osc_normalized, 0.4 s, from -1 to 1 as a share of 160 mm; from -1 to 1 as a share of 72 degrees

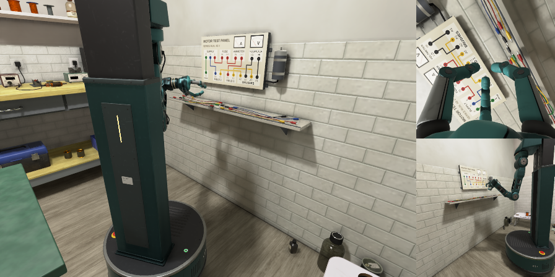R 460 -122 942, 63 -73 -25, 56 66 -51, 26, tips 0 -22 153, 18 11 152, -18 10 152. Base. Camera -785 -480 1133, 90 23 -37, 25 -97 1

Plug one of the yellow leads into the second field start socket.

[-0.002, -0.007, -0.001, 0.000, 0.000, 0.000, 0.65, 0.000, 0.000, 0.000, 0.000, 0.000, 0.000, 0.000, 0.000, 0.000, 0.269, -0.021, -0.131]
